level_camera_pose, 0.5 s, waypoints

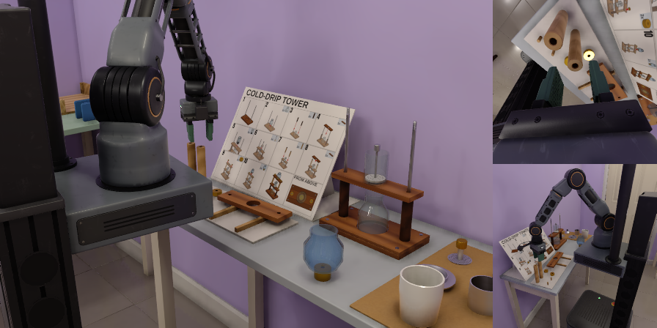R -137 420 1438, 0 100 0, 96 0 27, 40. Base. Camera 588, -1 33 94, 100 2 0
R466605609500600500596500527040 B500500500

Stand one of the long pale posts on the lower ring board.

R466615609
